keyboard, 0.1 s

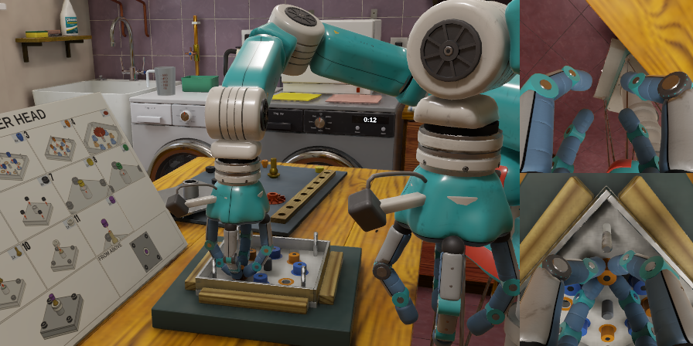R -32 330 693, -1 100 0, 24 0 97, 9, tips 0 -10 121, 11 0 122, 0 12 121, -12 0 121. L 147 236 404, -1 100 0, -96 -1 27, 38, tips 0 25 123, 25 0 123, 0 -26 123, -25 0 123. Base. Camera 383, 0 27 96, 100 1 0

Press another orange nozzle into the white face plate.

R> f1 w1 x9 thumb 0 2 -2 index -3 -1 -4 middle 0 -2 -2 ring 2 -1 -3
